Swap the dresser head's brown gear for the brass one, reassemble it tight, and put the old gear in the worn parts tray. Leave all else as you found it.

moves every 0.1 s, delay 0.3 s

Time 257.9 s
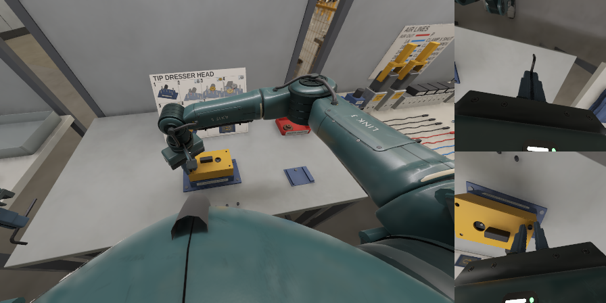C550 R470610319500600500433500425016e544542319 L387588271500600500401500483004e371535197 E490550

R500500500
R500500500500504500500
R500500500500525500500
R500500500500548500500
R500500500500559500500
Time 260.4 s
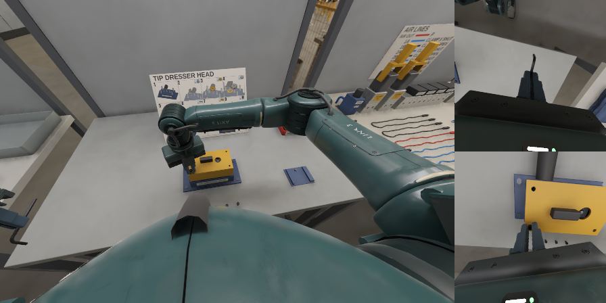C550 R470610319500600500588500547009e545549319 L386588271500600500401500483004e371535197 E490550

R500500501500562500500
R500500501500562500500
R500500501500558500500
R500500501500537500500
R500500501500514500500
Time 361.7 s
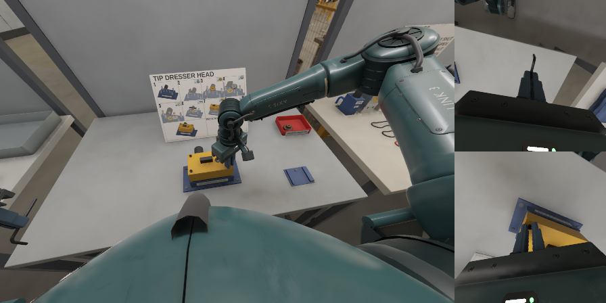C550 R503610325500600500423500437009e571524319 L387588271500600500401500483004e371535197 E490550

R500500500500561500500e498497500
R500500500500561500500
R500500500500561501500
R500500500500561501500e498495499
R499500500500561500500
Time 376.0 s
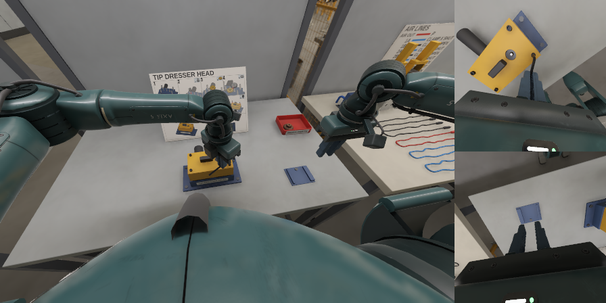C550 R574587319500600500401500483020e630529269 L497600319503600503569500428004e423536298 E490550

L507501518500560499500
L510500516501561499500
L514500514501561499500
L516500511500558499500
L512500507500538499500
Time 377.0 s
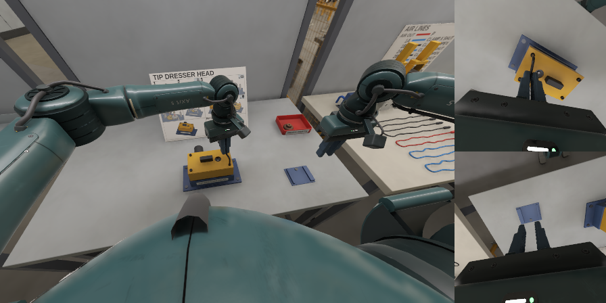C550 R574587319500600500401500483020e630529269 L500600333501600495409499458005e433538300 E490550

L497495497501481499500
L499490498500487499500
L502485500499474500500
L504482502499454500500
L506487504500444500500e502487500
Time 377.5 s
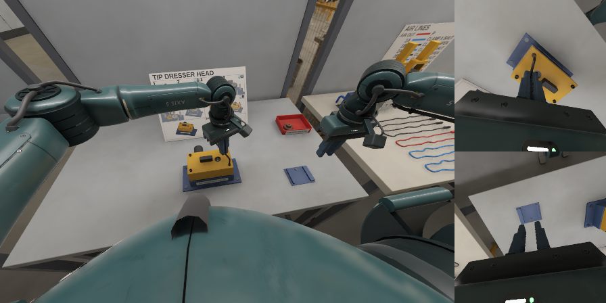C550 R573587319500600500401500483020e630529269 L498599332503600497419501441004e430537300 E490550

L506494504500442500500e505490501
L508499505500441501500e508495501
L508500505500441501500
L508500505501441500500
L508500505501441500500
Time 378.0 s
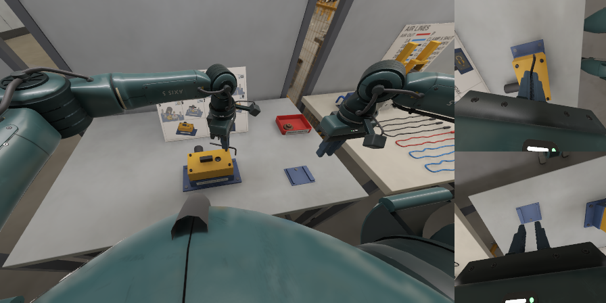C550 R573587319500600500401500483020e630529269 L501593333505600500483501401004e430532300 E490550

L508500505500441500500
L508500505500441500500
L508500505500442500500
L508500504500442500500
L507500504500441501500
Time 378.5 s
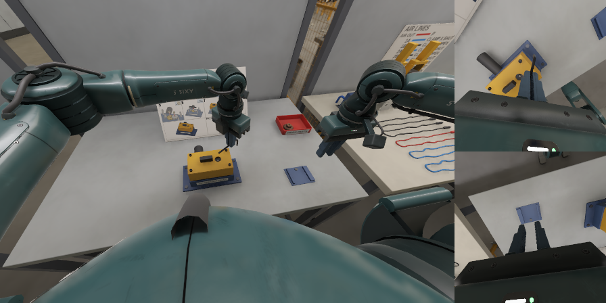C550 R573587319500600500401500483020e630529269 L505593335503600504579500438004e436531300 E490550

L508500504500441501500
L508500504500442500500
L507501503501441500500
L506505503501441500500
L504510502500445500500
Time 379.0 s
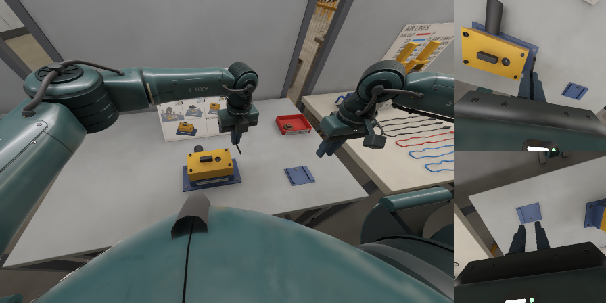C550 R573587319500600500401500483020e630529269 L509593338497600504592501539004e444530301 E490550

L502508500500465500500
L501503500
L500500500500498500500
hold
L499500500
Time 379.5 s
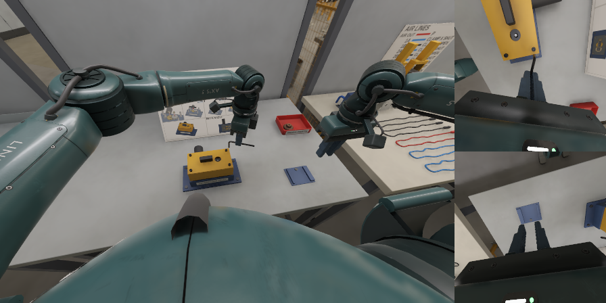C550 R573587319500600500401500483020e629529269 L512596339495600500523501597004e450532300 E490550

L495504501499502501500
L491508501499503501500
L493508501
L497505500500501500500
L499504500
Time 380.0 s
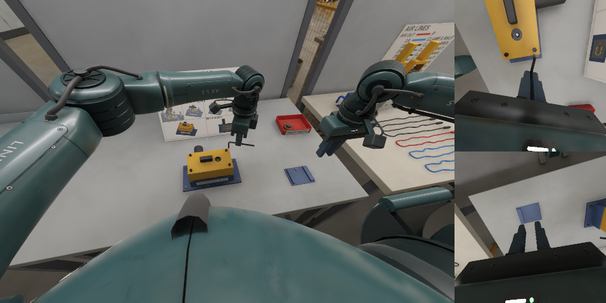C550 R573587319500600500401500483020e629529269 L511597339495600500523501597004e450532301 E490550

L500504500
hold
hold
hold
L500501500
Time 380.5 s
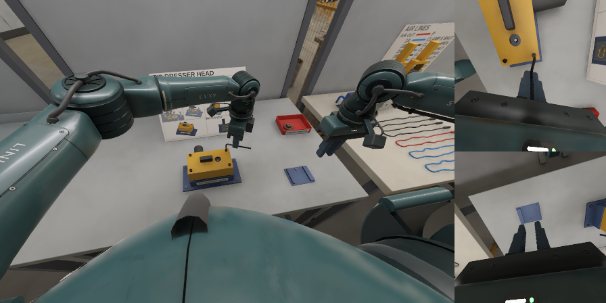C550 R573587319500600500401500483020e629529269 L509600339494600500525502597004e449534301 E490550

L499501499500504500500
L497501493500524500500
L493500488500546500500
L489500487500558500500
L486500489499559500500
L484500493499559501500
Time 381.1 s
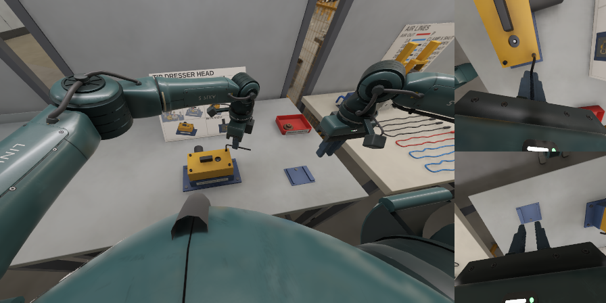C550 R573587319500600500401500483020e629529269 L509600338494600501537502593004e447534301 E490550

L483501496500559501500
L482501500500559500500
L482501504500559500500
L484501508500560501500
L486501511500560500500
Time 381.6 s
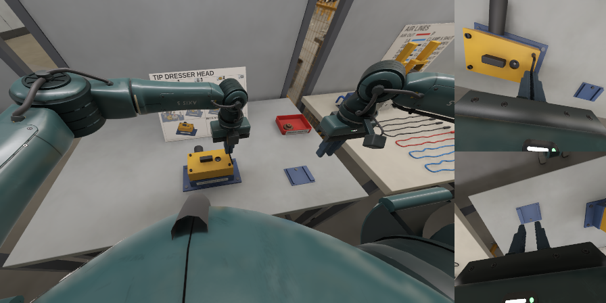C550 R573587319500600500401500483020e630529269 L503600333497600505597501522004e435533300 E490550

L489501514500559500500
L491501516501559499500
L495501518501560499500
L499501518501560499500
L504501518501560500500
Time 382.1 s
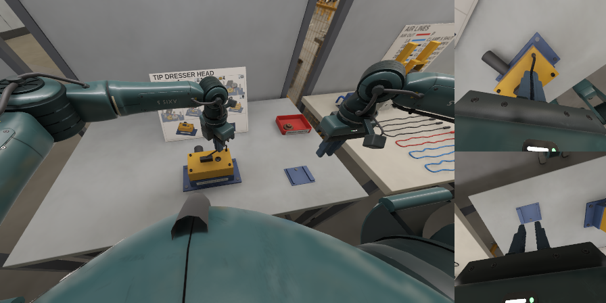C550 R574587319500600500401500483020e630529269 L494600336503600504557501418004e426534299 E490550

L507501518501561500500
L511501516501561500500
L513501513501557499500
L510501508501538499500
hold
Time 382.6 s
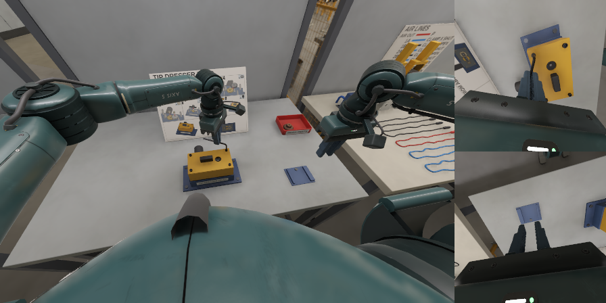C550 R574587319500600500401500483020e630529269 L493600345506600498455501410004e431537300 E490550

L504500502
hold
L503500501501501499500
L501500499501489499500
L498500497501478500500
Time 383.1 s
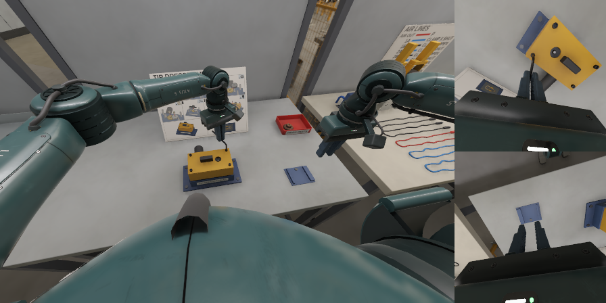C550 R574587319500600500401501483020e630529269 L495600349504600496417501444005e438538301 E490550

L498496497500482500500
L499490498499488499500
L500483498500474499500
L498481495500454500500
L494487488500444501500e484484497
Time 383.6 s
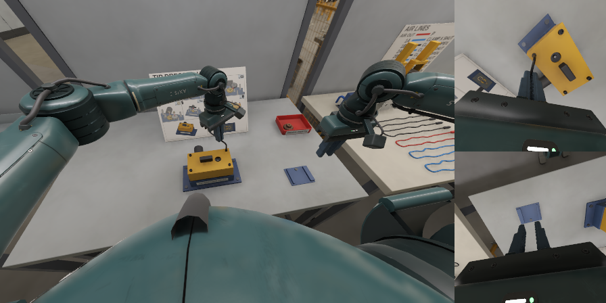C550 R573587319500600500401500483020e630529269 L494599348505600498431502428004e435537300 E490550

L492495481500442501500
L490500477500441500500
L489500476500441500500
L489500476499441500500
L490500476499441500500
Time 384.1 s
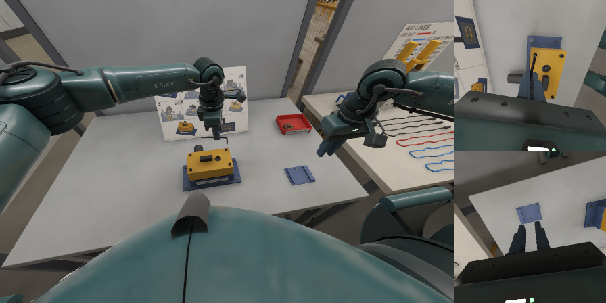C550 R573587319500600500401500483020e630529269 L493593343505600502499502400004e428530299 E490550

L490500476500441500500
L489500476500441500500
L489500476499441500500
L489500475499441501500
L490500475500441501500
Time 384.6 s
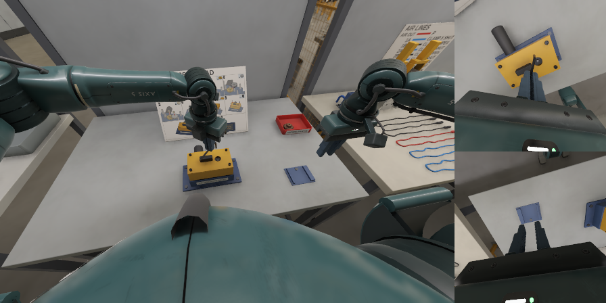C550 R573587319500600500401500483020e630529269 L487593330501600506587502451004e418526296 E490550

L490501476500441501500
L492506481500441500500e494495497
L495510487499445500500
L498508494499465500500
L499503498500487500500
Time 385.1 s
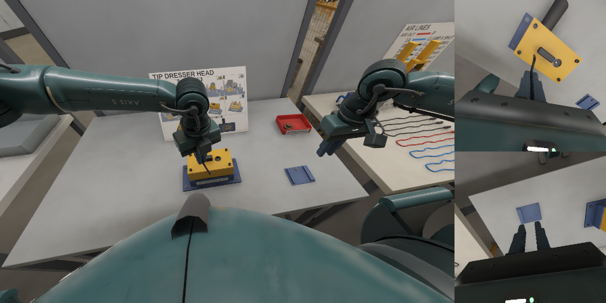C550 R573587319500600500401500483020e630529269 L481593316495600504579502561004e413524294 E490550

hold
hold
L496504502499499501500
L492508503
L493508502500499501500
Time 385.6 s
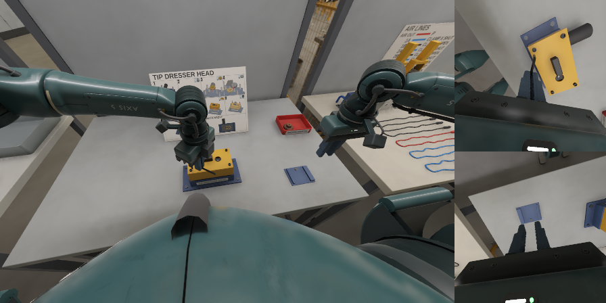C550 R573587319500600500401500483020e630529269 L480596314494600501548502588004e412524293 E490550

L498504501
L501503500
L501504500
hold
hold
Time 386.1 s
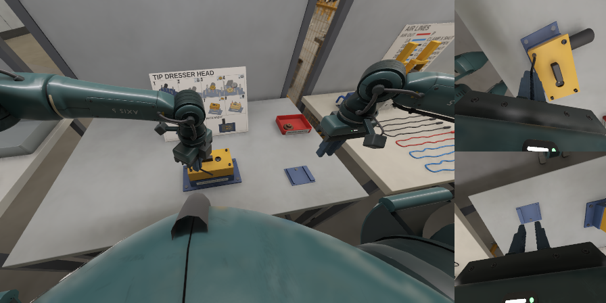C550 R573587319500600500401500483020e630529269 L478599315493600501546503589004e412525293 E490550

L500500500
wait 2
L500501500
L499501499500504500500
L495501495500524500500
L490501490499546500500
L486501490500557500500
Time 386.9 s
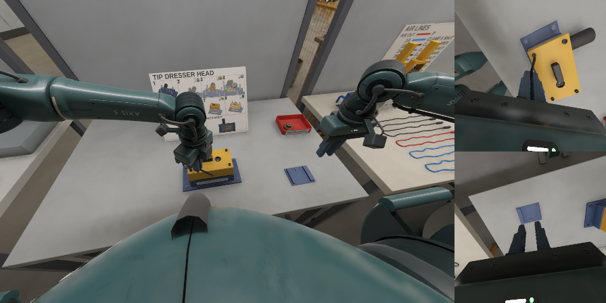C550 R573587319500600500401500483020e630529269 L478600315493600501547503588004e412526293 E490550

L484501492500559500500
L483501496500559501500e480496488
L482501500499559501500e482496488
L483500504500559500500e482498487
L483500508500559500500
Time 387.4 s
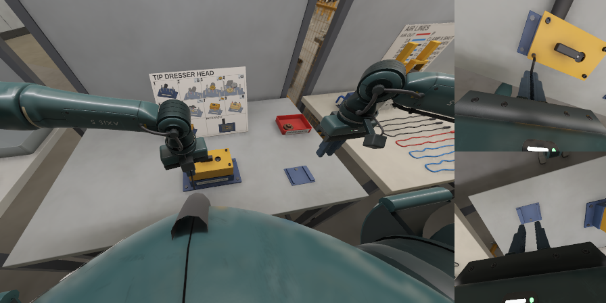C550 R573587319500600500401500483020e630529269 L472600310497600506598502521004e405526290 E490550

L486500511500559500500
L489500514500559500500
L492501516501560499500
L495501518501560499500e500502500
L499500518501560499500
